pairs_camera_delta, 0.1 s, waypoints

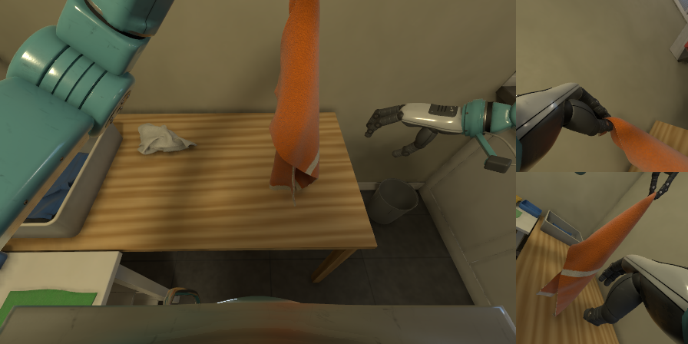R 285 -68 511, -28 39 88, -78 -63 3, 60, tips 15 9 124, 21 85 126, 4 85 125. L 71 -310 339, 17 22 96, -38 92 -14, 0, tips 15 -38 126, 21 -52 126, 5 -51 127. Base. Head 0 54. Camera 758, 0 -58 -81

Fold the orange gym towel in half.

R: position x=+0 y=+0 z=+0 rotation rx=+0.1 ry=+0.4 rz=+0.1 grip=+1 thumb thumb_x=+0 thumb_y=+0 thumb_z=+0 index index_x=+1 index_y=+0 index_z=+0 middle middle_x=-1 middle_y=+0 middle_z=+1 | L: position x=-1 y=+0 z=+0 rotation rx=+0.5 ry=+0.1 rz=+0.0 grip=+1 thumb thumb_x=+4 thumb_y=-33 thumb_z=-16 index index_x=-2 index_y=+20 index_z=-10 middle middle_x=+0 middle_y=+14 middle_z=-8 | base forward=+0 left=+0 turn_left=+0.1 | head pan=-0.3 tilt=-0.6
